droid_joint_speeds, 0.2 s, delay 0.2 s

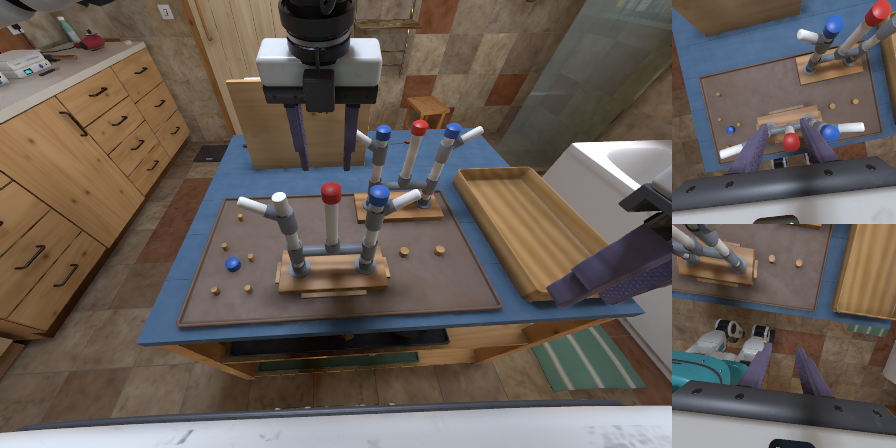R joints 122 78 -82 139 -54 109 -113, 241 -288 304, 0 0 -100, 2 -100 0, 45. L joints 115 13 -90 87 -77 93 -108, 473 4 322, 21 -1 -98, -4 -100 0, 59. Torso joints 349. Base. Head -2 50. Camera 147 -3 544, 64 -2 -77, -3 -100 0

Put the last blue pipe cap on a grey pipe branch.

[0.00, 0.00, 0.00, -0.01, 0.01, 0.01, 0.00, 0.65, -0.11, 0.63, -0.16, 0.30, -0.02, -0.10, -0.56, 0.54, -0.003, 0.000, 0.000, 0.00, 0.00, 0.00]
